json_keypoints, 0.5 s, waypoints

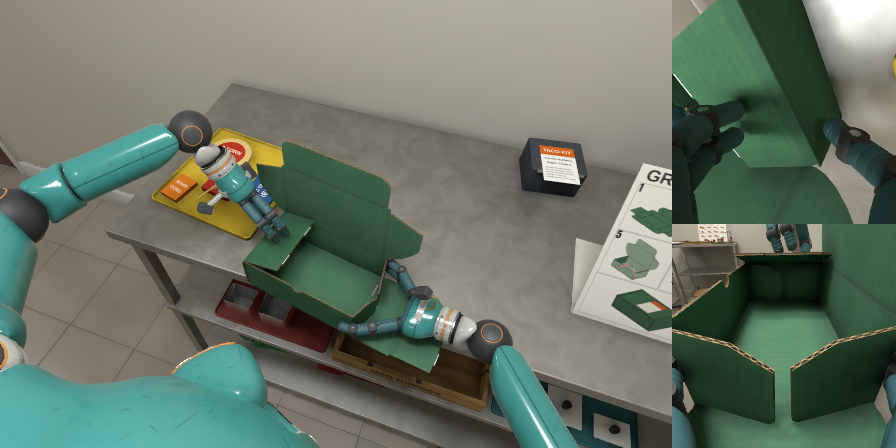R 430 -68 902, 15 98 -15, 99 -15 4, 126, tips 0 -79 142, 12 78 143, -12 78 144. L 483 143 947, -3 -57 -82, 58 66 -47, 61, tips 0 40 146, 12 -38 146, -12 -39 146. Base. Camera 25 -158 1633, 58 21 -79, 34 -94 0
{"right": {"points": [411.4, -185.6, 919.7, 357.3, -57.6, 899.5, 501.7, -79.0, 904.9], "thumb": [0.0, -79.2, 142.0], "index": [11.5, 77.9, 142.6], "middle": [-11.5, 77.8, 143.6]}, "left": {"points": [486.8, 210.4, 1045.8, 506.8, 169.4, 927.6, 459.3, 115.8, 966.2], "thumb": [0.0, 39.8, 145.6], "index": [11.5, -38.0, 146.1], "middle": [-11.5, -39.4, 146.5]}, "base": [0.0, 0.0, 0.000]}

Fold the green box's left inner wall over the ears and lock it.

{"right": {"points": [411.9, -184.5, 919.8, 358.2, -56.3, 899.4, 502.5, -78.1, 904.9], "thumb": [0.0, -51.7, 151.2], "index": [11.5, 56.8, 150.7], "middle": [-11.5, 53.6, 151.6]}, "left": {"points": [476.7, 158.4, 1051.0, 513.4, 161.2, 929.6, 455.9, 103.1, 938.7], "thumb": [0.0, 40.0, 145.6], "index": [11.5, -40.3, 147.0], "middle": [-11.5, -38.7, 146.5]}, "base": [0.0, -0.1, 0.000]}
